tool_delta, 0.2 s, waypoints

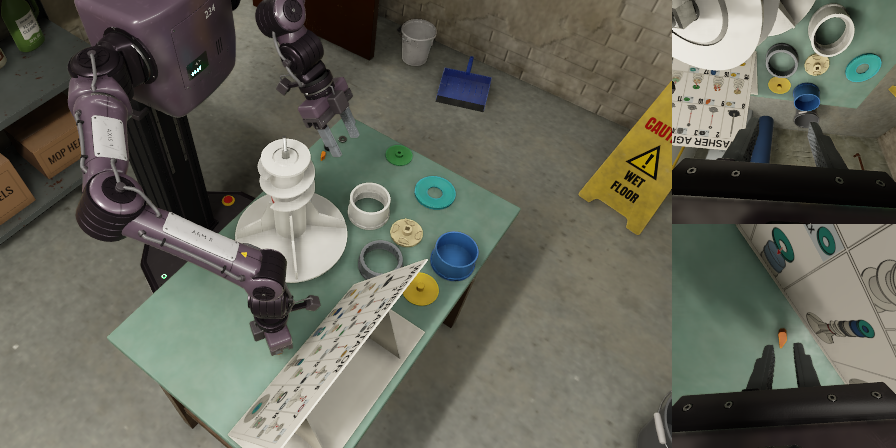R -106 1158 497, 0 100 0, 38 0 -92, 22. L 37 853 818, 42 86 -28, 56 0 83, 57. Base. Camera 1915, 2 82 58, 100 -2 0

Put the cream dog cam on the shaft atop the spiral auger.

R500500500 L494526552499503496483 B500500500
